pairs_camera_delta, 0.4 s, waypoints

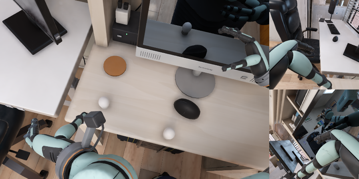R 222 -100 491, -99 -6 -9, 4 -99 16, 81, tips 13 -10 103, 18 89 104, 3 90 105. L -152 62 408, -10 -41 91, 99 -16 3, 81, tips 13 10 103, 18 -89 104, 3 -89 105. Camera 743, 6 -39 -92

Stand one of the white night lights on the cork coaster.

L: position x=+1 y=-4 z=+15 rotation rx=-0.6 ry=+1.0 rz=+3.4 grip=-3 thumb thumb_x=+0 thumb_y=-5 thumb_z=+1 index index_x=+0 index_y=+5 index_z=+1 middle middle_x=+0 middle_y=+5 middle_z=+0
